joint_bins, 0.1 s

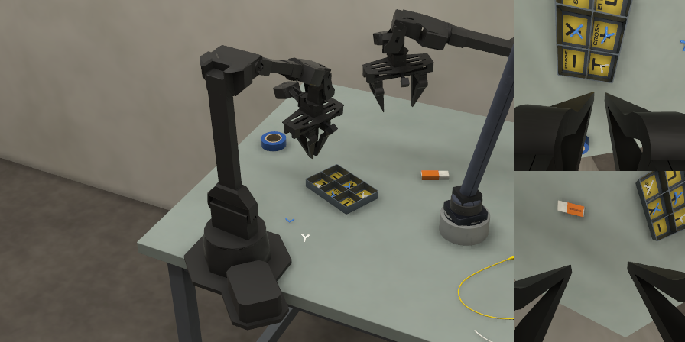R joints 67 48 28 -5 105 70, 287 32 159, 7 -4 -100, 7 100 -3, 66. L joints 51 -2 120 -6 61 79, 275 237 82, 8 5 -100, -44 90 1, 12. Camera -1256 730 1120, 81 -19 -56, -27 -96 -5

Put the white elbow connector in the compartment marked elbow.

128 128 128 128 128 128 255 129 131 130 126 124 134 48
